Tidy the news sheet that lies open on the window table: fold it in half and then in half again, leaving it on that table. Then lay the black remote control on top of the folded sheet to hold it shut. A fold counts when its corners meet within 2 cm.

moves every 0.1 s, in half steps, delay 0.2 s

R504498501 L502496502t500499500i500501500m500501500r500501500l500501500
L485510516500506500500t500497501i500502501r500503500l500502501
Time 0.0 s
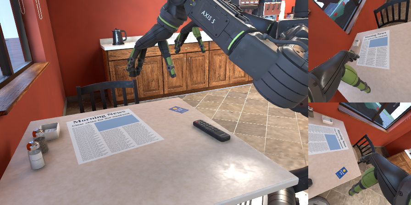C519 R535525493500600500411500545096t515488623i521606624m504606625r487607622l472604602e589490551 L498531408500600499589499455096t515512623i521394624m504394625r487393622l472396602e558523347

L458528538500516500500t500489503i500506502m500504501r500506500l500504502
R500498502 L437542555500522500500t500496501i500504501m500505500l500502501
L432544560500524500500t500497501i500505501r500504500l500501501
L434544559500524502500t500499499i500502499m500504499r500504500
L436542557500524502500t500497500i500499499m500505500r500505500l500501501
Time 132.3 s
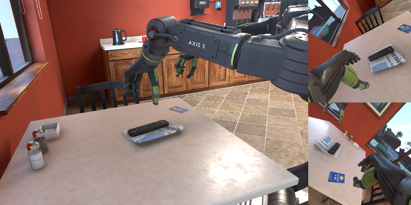C519 R530556511466593486415463464070t516502625i519591628m504583624r488571620l476555604e620517583 L490550412498600503565503424080t515501624i521405625m504406625r487406622l473408608e563517346

Rt500497499r500510498l501511496
Rm500501500
Rl500502499
Rl499502499
hold
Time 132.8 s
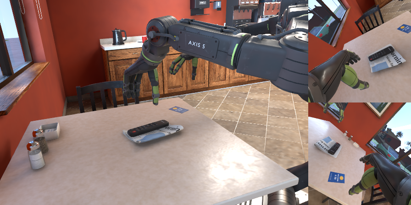C519 R530556511466593486415463464096t515488623i521604625m504606625r487606622l473602603e620517583 L490550412498600503565503424080t515501624i521405625m504406625r487406622l473408608e563517346

hold
hold
hold
hold
hold
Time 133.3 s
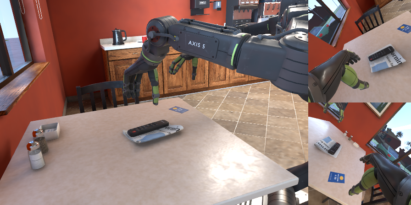C519 R530556511466593486415463464096t515488623i521605625m504606625r487606621l472604602e620517583 L490550412498600503565503424080t515501624i521405625m504406625r487406622l473408608e563517346

hold
hold
hold
hold
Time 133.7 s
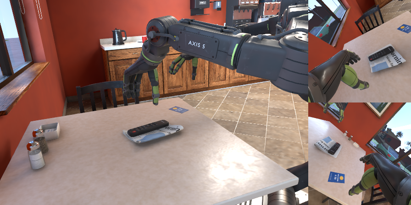C519 R530556511466593486415463464096t515488623i521605625m504606625r487606621l472604602e620517583 L490550412498600503565503424080t515501624i521405625m504406625r487406622l473408608e563517346

hold
hold
hold
hold
hold
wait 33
done
